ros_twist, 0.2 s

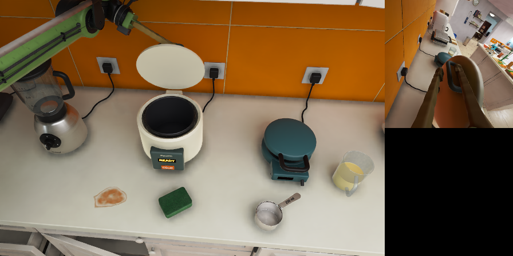R 529 819 1274, 88 -25 -39, 1 -83 56, 30. Camera 685 28 1834, -7 63 -77, 99 10 -1

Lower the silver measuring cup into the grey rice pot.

twist: {linear: {x: -0.018, y: 0.047, z: 0.066}, angular: {x: 0.00, y: 0.00, z: 0.00}}
gripper: {position: 0.030}
